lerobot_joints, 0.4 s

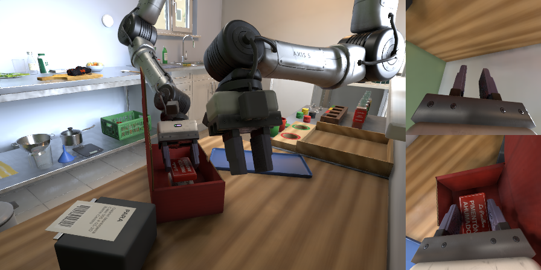R joints 19 27 -82 85 -9 -23 -135, 339 -15 85, 43 58 -69, 80 -60 0, 54. L joints 2 9 -28 98 -23 -91 -100, 424 194 188, 32 43 -85, -80 60 1, 28. Torso joints 644. Camera 706 319 346, -75 -56 -36, -61 79 3
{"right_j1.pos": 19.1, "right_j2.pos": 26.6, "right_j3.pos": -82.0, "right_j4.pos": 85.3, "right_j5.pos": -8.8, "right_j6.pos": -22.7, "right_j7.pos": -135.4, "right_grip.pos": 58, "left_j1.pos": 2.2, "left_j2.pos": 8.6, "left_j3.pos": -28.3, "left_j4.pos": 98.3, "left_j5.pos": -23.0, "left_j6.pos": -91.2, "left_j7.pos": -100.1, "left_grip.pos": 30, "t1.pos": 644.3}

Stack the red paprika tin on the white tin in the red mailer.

{"right_j1.pos": 17.9, "right_j2.pos": 24.5, "right_j3.pos": -80.9, "right_j4.pos": 79.9, "right_j5.pos": -11.1, "right_j6.pos": -19.3, "right_j7.pos": -134.6, "right_grip.pos": 75, "left_j1.pos": 2.2, "left_j2.pos": 8.6, "left_j3.pos": -28.3, "left_j4.pos": 98.3, "left_j5.pos": -23.0, "left_j6.pos": -91.2, "left_j7.pos": -100.1, "left_grip.pos": 30, "t1.pos": 644.4}
